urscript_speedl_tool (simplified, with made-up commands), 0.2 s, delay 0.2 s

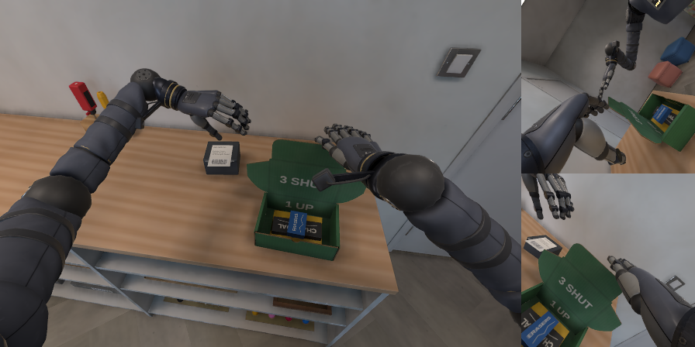R 167 364 371, -1 93 36, -4 -36 93, 30, tips 56 104 74, 27 143 97, 4 154 102, -18 145 97, -40 123 85. L -79 344 490, 63 78 4, -70 54 46, 87, tips 15 4 125, 21 -98 126, 4 -98 125, -13 -98 122, -28 -97 106. Base. Camera 617, 0 71 71, 100 0 0

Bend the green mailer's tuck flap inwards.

right: speedl(in_tool([0.134, -0.001, 0.039, -0.20, -0.12, 0.32]), a=5)
right: rq_move(176)
right: set_thumb([0.000, 0.000, 0.000])
right: set_index([0.000, 0.000, 0.000])
right: set_middle([0.000, 0.000, 0.000])
right: set_ring([0.000, 0.000, 0.000])
right: set_little([0.000, 0.000, 0.000])
left: speedl(in_tool([0.000, 0.000, 0.000, 0.00, 0.00, 0.00]), a=5)
left: rq_move(23)
left: set_thumb([0.000, 0.000, 0.000])
left: set_index([0.000, 0.000, 0.000])
left: set_middle([0.000, 0.000, 0.000])
left: set_ring([0.000, 0.000, 0.000])
left: set_little([0.000, 0.000, 0.000])
set_base([0.000, 0.000, 0.00])
